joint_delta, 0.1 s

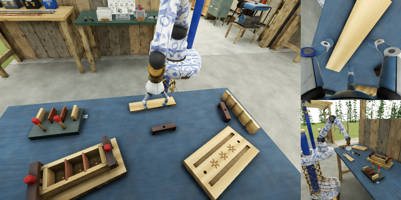R joints 31 31 0 120 0 28 -36, 397 -201 42, 0 0 -100, 100 9 0, 97, tips 0 -57 147, 49 28 147, -49 28 147. Torso joints 591. Base. Camera 881 -323 570, -68 14 -72, 17 99 4

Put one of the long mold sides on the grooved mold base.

R502522500501499476498501t500500500i500500500m500500500 B500500500
